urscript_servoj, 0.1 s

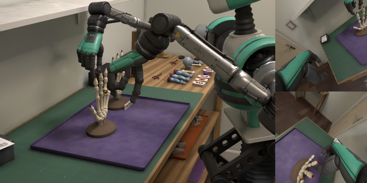R joints 102 40 -72 87 98 -85 -19, 550 -114 257, -8 -18 -98, 39 90 -20, 15, tips 15 25 124, 15 68 125, 7 43 74, -10 40 66, -21 40 59. L joints 69 82 -29 120 91 -82 17, 460 300 304, 0 0 -100, -94 34 0, 16, tips 15 -25 125, 15 -68 125, 7 -44 74, -10 -41 66, -22 -39 60. Torso joints 196. Base. Camera 489 1299 644, -6 -95 -31, -100 5 3
servoj([1.7733, 0.6939, -1.2516, 1.5136, 1.7148, -1.4771, -0.3257]) # right
rq_move(214) # right
set_thumb([0.015, 0.025, 0.124]) # right
set_index([0.015, 0.068, 0.125]) # right
set_middle([0.007, 0.043, 0.074]) # right
set_ring([-0.010, 0.040, 0.066]) # right
set_little([-0.021, 0.040, 0.059]) # right
servoj([1.1992, 1.4304, -0.5030, 2.0936, 1.5870, -1.4328, 0.2906]) # left
rq_move(212) # left
set_thumb([0.015, -0.025, 0.125]) # left
set_index([0.015, -0.068, 0.125]) # left
set_middle([0.007, -0.044, 0.074]) # left
set_ring([-0.010, -0.041, 0.066]) # left
set_little([-0.022, -0.039, 0.060]) # left
set_torso([0.196])
set_base([0.000, 0.000, 0.0000])

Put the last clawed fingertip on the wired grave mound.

servoj([1.8268, 0.6916, -1.2136, 1.5931, 1.7445, -1.5350, -0.2208]) # right
rq_move(215) # right
set_middle([0.007, 0.043, 0.075]) # right
set_little([-0.021, 0.039, 0.060]) # right
rq_move(213) # left
set_index([0.015, -0.067, 0.125]) # left
set_middle([0.007, -0.043, 0.074]) # left
set_little([-0.021, -0.039, 0.059]) # left
set_base([0.000, 0.000, -0.0004])
